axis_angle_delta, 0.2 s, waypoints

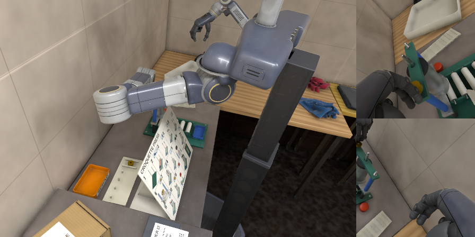R 419 -403 1239, 0 0 -100, 71 71 0, 42, tips 15 18 125, 24 76 125, 7 75 125, -10 41 66, -22 39 59. L 415 37 1049, 0 0 -100, -44 90 -1, 38, tips 15 -19 125, 24 -72 125, 7 -71 125, -10 -40 66, -21 -39 59. Base. Camera -122 825 1744, 34 -69 -63, -85 -52 10

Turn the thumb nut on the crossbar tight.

right position: 0.4 0.1 -0.1; rotation: 0.19 0.98 0.09 0.1; gripper: 4.3; thumb: 0.0 0.0 0.0; index: 0.0 0.0 0.1; middle: 0.0 0.0 0.0; ring: 0.0 0.0 0.0; little: 0.0 0.0 0.0
left position: 2.2 -0.8 -0.2; rotation: 0.01 0.12 0.99 2.9; gripper: 3.9; thumb: 0.0 0.0 0.0; index: 0.0 -0.3 0.0; middle: 0.0 -0.2 0.0; ring: 0.0 0.0 -0.1; little: 0.0 0.0 0.0
base: 0.0 0.0 0.0
